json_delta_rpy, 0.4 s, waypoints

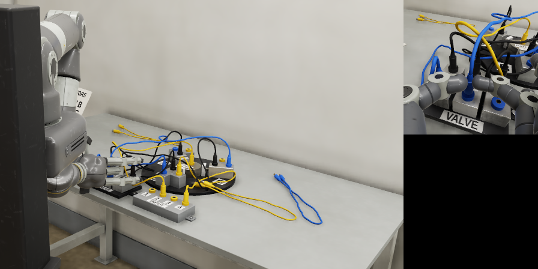R 554 -23 79, 95 -24 -21, -23 -97 3, 5, tips 0 -17 159, 30 93 177, 0 12 161, -30 95 176. Base. Camera -812 -457 636, 95 10 -30, 13 -99 6

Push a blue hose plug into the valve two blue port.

{"arm": {"position": {"x": 0.0, "y": 0.1, "z": -9.0}, "rotation": {"roll": 0.0, "pitch": 0.2, "yaw": -0.2}, "grip": 0.00, "thumb": {"thumb_x": 0.0, "thumb_y": 17.9, "thumb_z": -12.0}, "index": {"index_x": 0.0, "index_y": 0.4, "index_z": -0.2}, "middle": {"middle_x": 0.0, "middle_y": -28.5, "middle_z": -20.5}, "ring": {"ring_x": 0.0, "ring_y": -1.2, "ring_z": 0.4}}}
